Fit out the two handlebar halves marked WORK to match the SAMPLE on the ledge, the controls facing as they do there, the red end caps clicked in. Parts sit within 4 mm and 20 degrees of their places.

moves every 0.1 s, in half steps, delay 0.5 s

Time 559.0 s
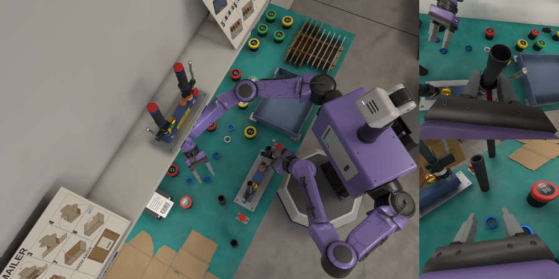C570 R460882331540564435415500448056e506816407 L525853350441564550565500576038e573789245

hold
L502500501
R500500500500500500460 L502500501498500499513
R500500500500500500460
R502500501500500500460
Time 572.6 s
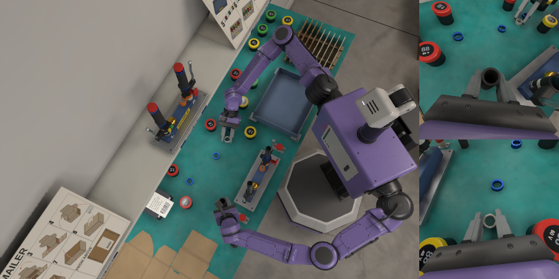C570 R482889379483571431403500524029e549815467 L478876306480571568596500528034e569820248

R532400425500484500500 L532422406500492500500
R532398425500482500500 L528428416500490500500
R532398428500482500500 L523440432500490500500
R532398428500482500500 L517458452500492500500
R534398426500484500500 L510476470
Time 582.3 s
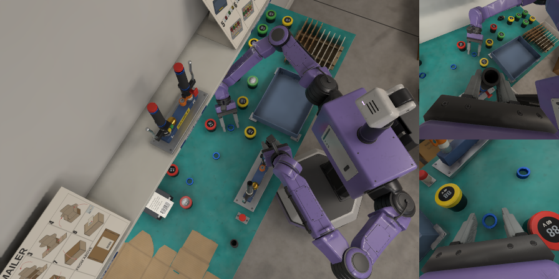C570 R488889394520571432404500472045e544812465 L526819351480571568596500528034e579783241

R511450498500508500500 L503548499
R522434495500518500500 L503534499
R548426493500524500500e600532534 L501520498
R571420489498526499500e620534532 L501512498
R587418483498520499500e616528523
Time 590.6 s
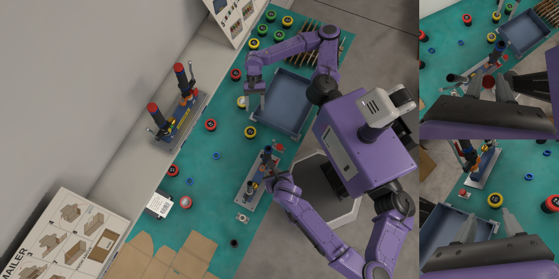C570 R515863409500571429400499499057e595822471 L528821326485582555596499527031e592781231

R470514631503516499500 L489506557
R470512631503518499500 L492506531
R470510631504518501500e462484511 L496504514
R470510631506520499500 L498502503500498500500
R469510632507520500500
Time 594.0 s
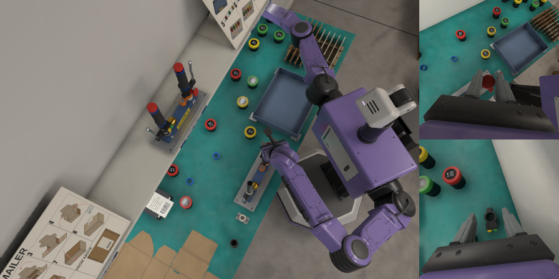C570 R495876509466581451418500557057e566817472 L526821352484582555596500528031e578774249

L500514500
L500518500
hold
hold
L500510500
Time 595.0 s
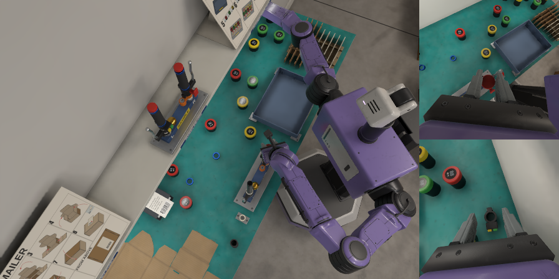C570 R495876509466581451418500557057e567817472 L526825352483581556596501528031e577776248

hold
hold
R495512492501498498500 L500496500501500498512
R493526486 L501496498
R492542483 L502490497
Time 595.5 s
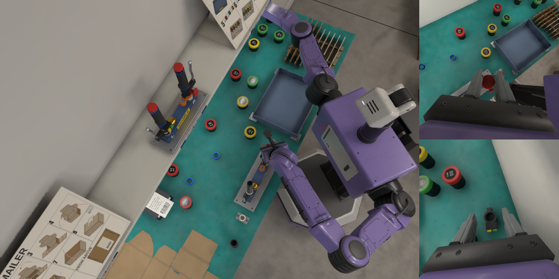C570 R495876509466581451418500557057e567817472 L526826352484582555596501528031e577776249

R493550486500498500500 L503482492
R495546492 L503468481500496500500
R498534496 L503460466502490501511
R500520500 L503468437502482501500
R500510500 L500482409503474499500e563494443
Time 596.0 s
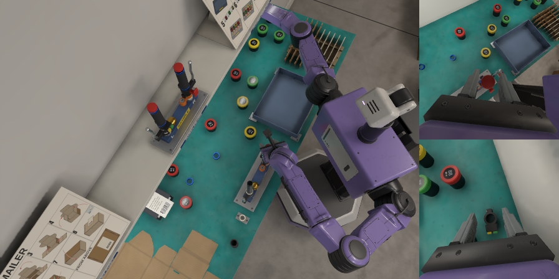C570 R494879507467581452417500556057e566817472 L526825352484582555596500528043e577775249

L493500386503470499500
R501500498502500501460 L486514374503470499500
R500500500500500500460 L481524371502472501500
R500500500500500500460 L476534372502474501500
R500500500500500500490 L469540375502478501500
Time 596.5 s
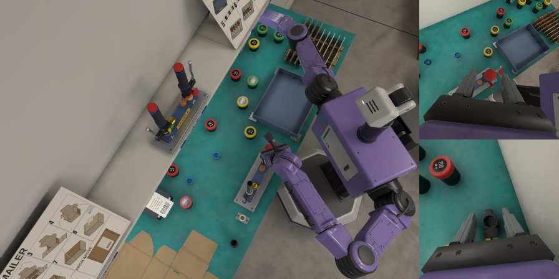C570 R493887506468581451417500555057e564821471 L526818344480582554594500535054e581774245

R500498500500500500490 L463548378502482501500
R500490500500500500490 L457554383502486501500
R498480499 L453560388502488501500
R496478495500506500500e522486507 L450564394501490503500
R490482489501510498500 L448566397501490503500
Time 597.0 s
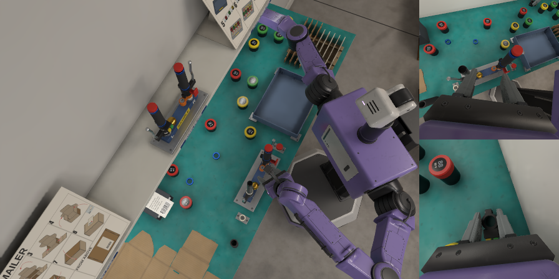C570 R493887506468581451417500555034e563821471 L523822318468580551584499554054e597778230

R479488477501518498500 L447570399501490503500
R469494463500522500500 L445572402502492501500
R460498448499528502500 L445576402502492501500
R453500436499532502500 L445576405502492501500
R448500426499536502500 L447574409501490503500
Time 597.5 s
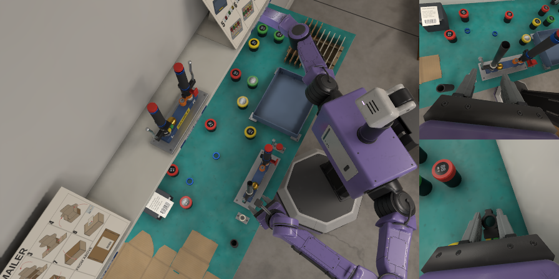C570 R493885506467581452418500557034e565820472 L513834293462579549579499562054e605787223

R448496418498536503500 L451570413501488503500
R452494416498536503500 L460558426501488503500
R457490415497536505500 L471546443501488503500
R463488414497536505500 L482528465
R467486414497534505500 L490514482499494502500
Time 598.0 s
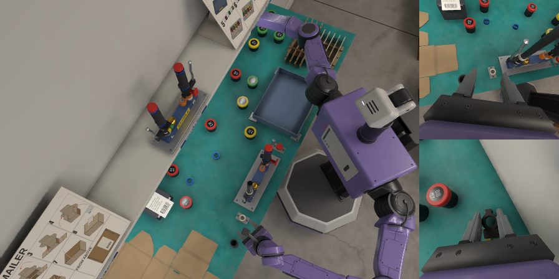C570 R485884496459581459430500571034e575821473 L501850272459577548575499566054e604796221

R472484415497532505500 L497504493500496500500
R475482417497532505500e513486502
R480480420497530505500e511484502
R485478421497528505500e503484502
R489476421498528506500e502490501
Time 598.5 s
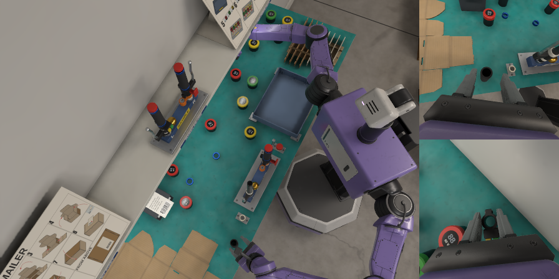C570 R475883478447580471452500587034e583824472 L494861259454576545570500572054e600803221

R489474421499526504500e499494502
R493472419499526504500
R496470414497528505500
R499466406498530506500
R503460397498530506500
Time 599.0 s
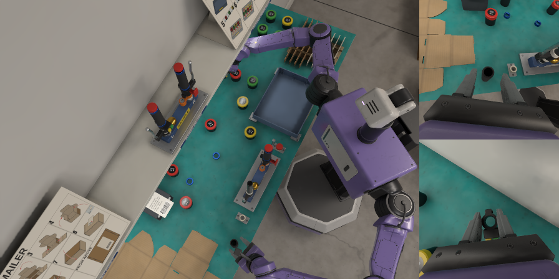C570 R470879460439577483472500596034e586822472 L493861258454577545569499573054e600803221

R506454387500530507500
R510450382500532507500
R515448381500532507500
R518446381499530504500
R523446381499526504500
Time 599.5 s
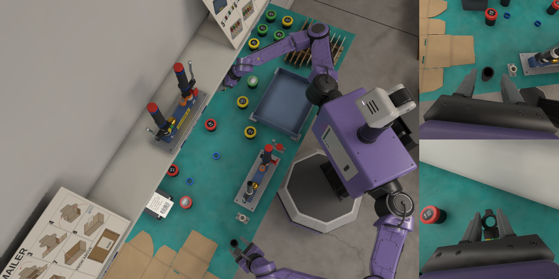C570 R469872442434575495493500600034e585821472 L493861258454577545569500573054e600803221

R525446380501524503500
R529444383502524504500
R531444382501522503500
R534444381501520503500
R536446383502518501500
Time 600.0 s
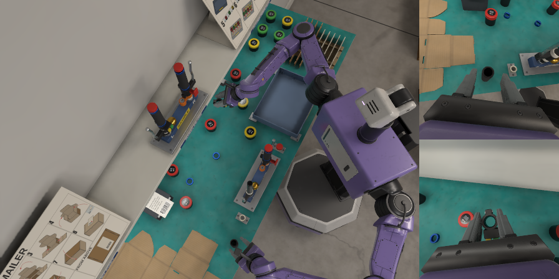C570 R472861416431572511516500599034e569819472 L493861258454577545569500573054e600803221

R539446382501518498500
R539446382501516498500
R541446381499514497500e416430362
R543448382499512497500e435438362
R544450381498512496500e451444363
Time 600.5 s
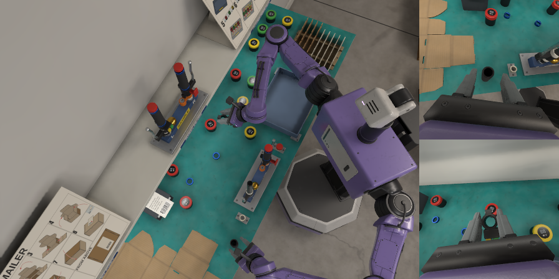C570 R478849390432569522532501595034e538807462 L493861258454577544569500573054e600803221

R544450381498510496500e466446361
R544450381498508496500
R545452379496506495500e496448371
R545454379495504492500e510448375 L500500500
R545456379494504491500e520452382
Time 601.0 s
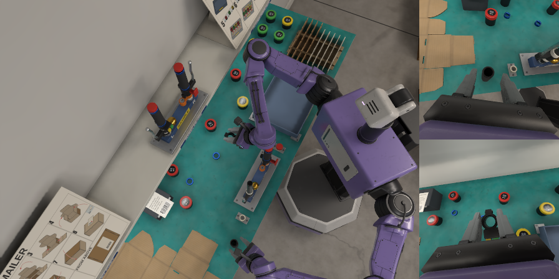C570 R487838365436570531543500591034e516791434 L493861258454577545569499573054e600803221

R544458381492502490500
R541464386493500488500
R533472402492498487500
R524482423492498487500
R513490454492498490500
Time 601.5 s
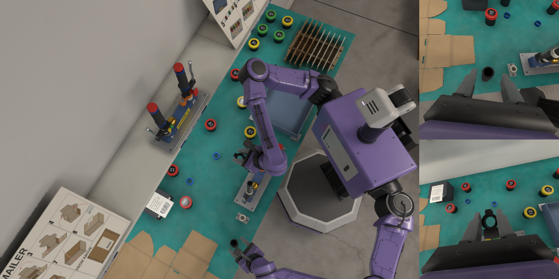C570 R497828339440573533548499588034e512779405 L493861258454577545569499573054e600803221

R505496477
R499500494498498496500
R498500499
hold
hold
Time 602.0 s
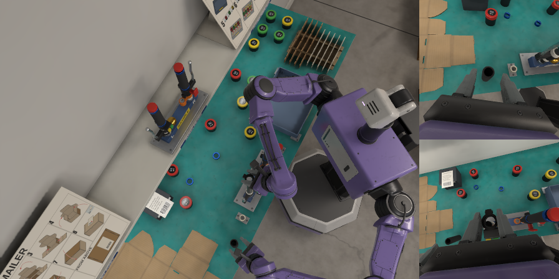C570 R505821317447580530549500587034e517774384 L493861258453576545569499573054e600803221

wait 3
R499506502
R497512501499500502500
R497518501
R497522501
R500526500
R502534501
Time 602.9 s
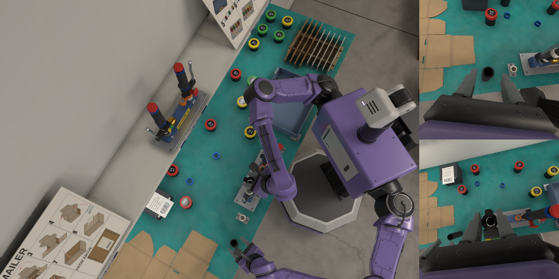C570 R505821315449581528548500588034e517775382 L493861258454576545569499573054e600803221

R500554500
R500574500
R500592500
R500600500
R500604500
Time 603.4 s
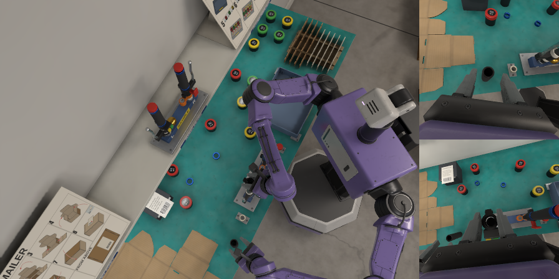C570 R505825315448581528548500588034e516777382 L493861258453576545569499573054e600803221

R500600500
R500586500
R500566500
R500546500
R500532500
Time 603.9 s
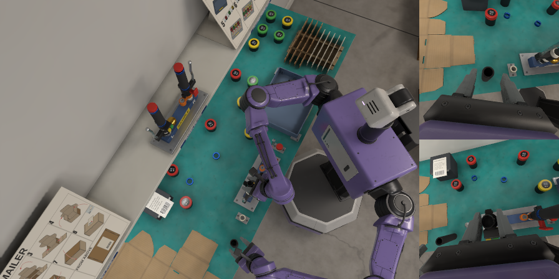C570 R505840315448581528548500588034e512787381 L493861258453576545569500573054e600803221

R500520500
hold
R500504500
R500500500500500500512
hold
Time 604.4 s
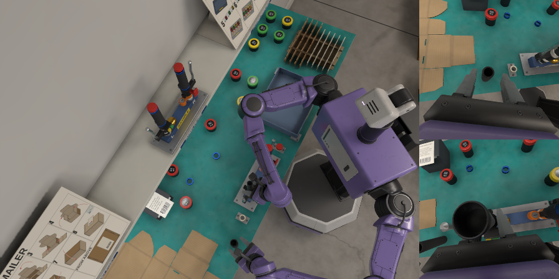C570 R505858315448581528548500588034e510798379 L493861258453576545569500573054e600803221

hold
hold
hold
R507492497
R514484493
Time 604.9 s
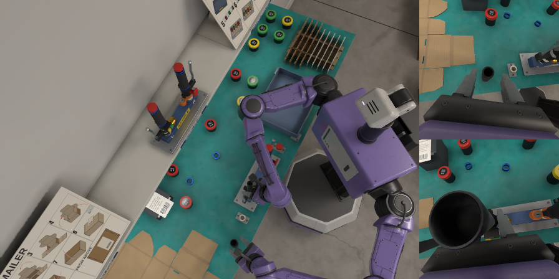C570 R505861315448581528548500588046e510800379 L493861258453576545569500573054e600803221

R525472488
R535462482
R543446478500496500500
R550430475502494501510
R550410475502488501500
R544394481502484501500
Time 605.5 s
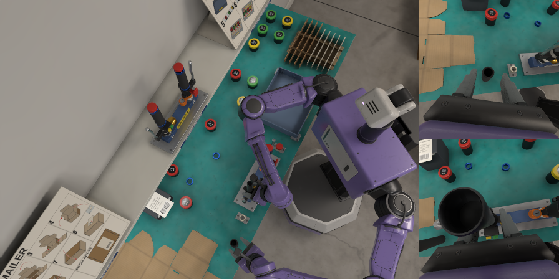C570 R506859314448581528548500588046e510799378 L493861258454577545569499573054e600803221

R522384495501478503500
R496386514502472504500
R463402535501470506500
R435420553503468507500
R413444568502470508500
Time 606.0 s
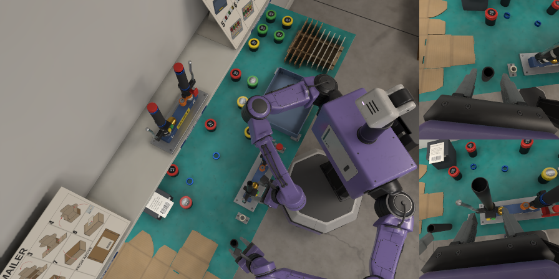C570 R516845309447581526544500590056e514791373 L493861258454576545569499573054e600803221

R403468575502472508500
R400492580502476508500
R400510580502480508500
R404528581502484508500
R410544580502486508500
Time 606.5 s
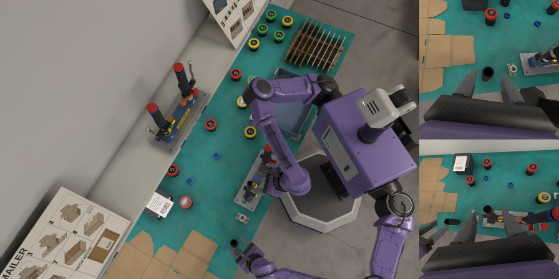C570 R511823315439578514523500597056e516777383 L493861258453576545569499573054e600803221

R418558578502486508500
R427570576501486510500
R436582573499488509500
R445592569499488509500e520574587
R456600564500486507500
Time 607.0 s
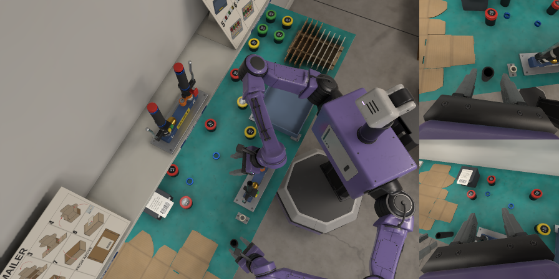C570 R489823332433575504507500600056e512781410 L493861258453576545569499573054e600803221

R466606559500484507500
R477610554499482509500
R487614549499480509500
R494614542497478508500
R501610534498478506500
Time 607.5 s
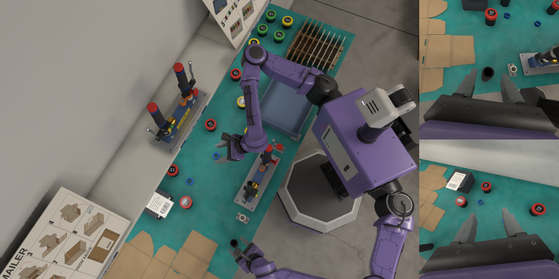C570 R474840348429570497497500600056e514795431 L493861258453576545569499573054e600803221

R504594524499478504500
R505574515499482504500
R503546507499486502500
R503526502
hold
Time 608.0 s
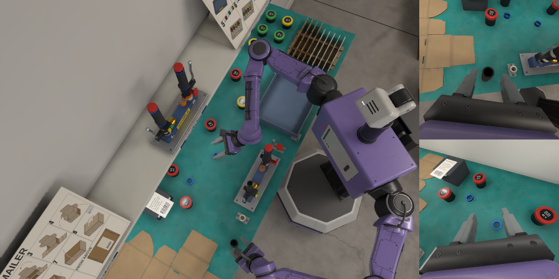C570 R470864359426566486482500598056e521808446 L493861258454576545569499573054e600803221

R501504498
hold
hold
hold
hold
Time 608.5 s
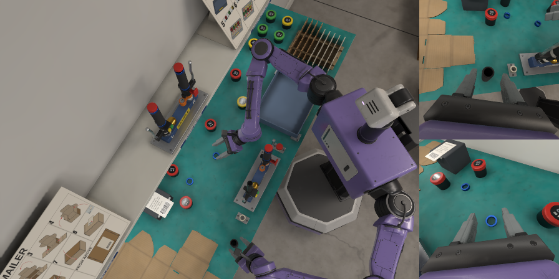C570 R470877361427564478472500596056e526813451 L493861258454576545569499573054e600803221

hold
R492510497 L500492500502500504500
R486522496502500501500 L500486500505498508500
R483540496 L501492498508500510500
R485548497 L501502498510500511500
R491548499 L501508498
R496538499 L501508498
R500524500
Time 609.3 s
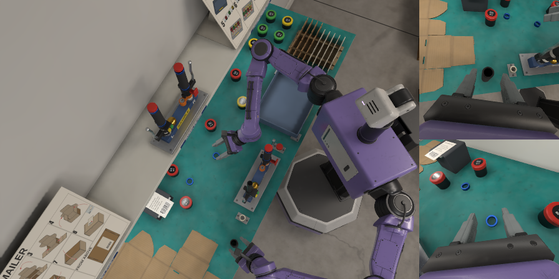C570 R470878361427565478472500596056e525813450 L493860258453576545569500573054e600803221

R500514500
hold
hold
L500502500
R502500501500500500460
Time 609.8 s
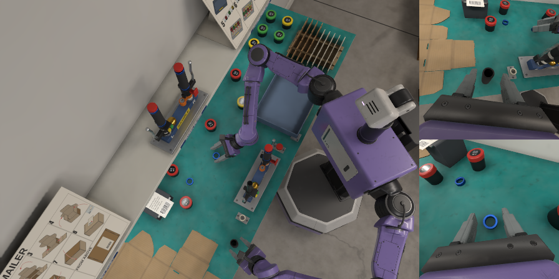C570 R467887360427564479472500596056e522815447 L493861258448571548569500573054e603806220

R502500501499500502460
R500500500499500502464
R500500500500500500500
hold
hold
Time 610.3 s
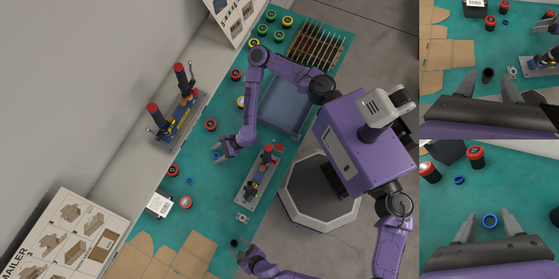C570 R467889360427564479472500596052e522816446 L493861258448571548569500573054e603806220

R500492500
R500478500
R505456496500492500500
R511438490500482500500
R524416482500472500500
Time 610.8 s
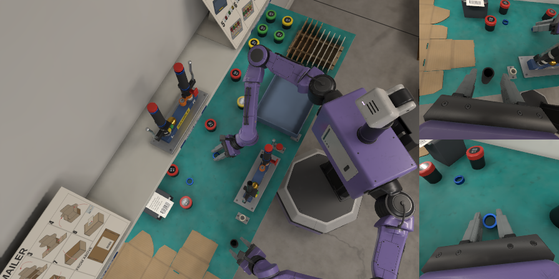C570 R467889360426564478472500596032e522816446 L493861258448571548569500573054e603806220

R534398474500462500500
R542384465500456500500
R546378458500454500500
R548376455498452499500
R550378452498452499500
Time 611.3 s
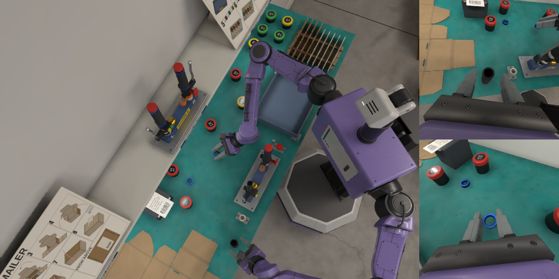C570 R469881359428564474466500594032e524814449 L493861258448571548569500573054e603806220

R551384447498452499500
R553388444499452502500
R554394439499452502500
R556400436500450500500e478478479
R555410431500450500500
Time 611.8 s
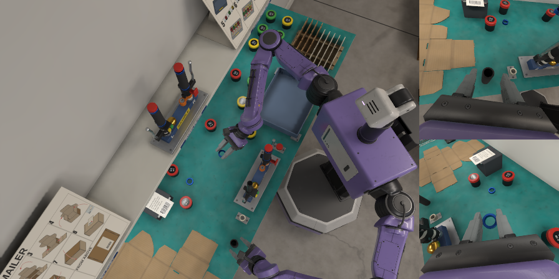C570 R478856352440565453438500578032e532808457 L493861258448571548569500573054e603806220

R556420424498452499500
R557432420498452499500 L500500500
R557446416498452499500
R557462413500452500500
R554480413500454500500
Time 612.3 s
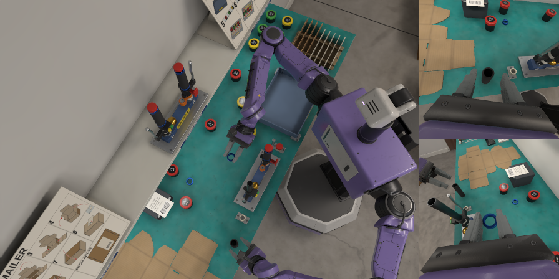C570 R489833339460564435414499552032e532803457 L493861258448571548569500573054e603806220

R547496423498460499500
R535508442498466499500
R521512464498476499500
R511510483500486500500
R504506493500494500500
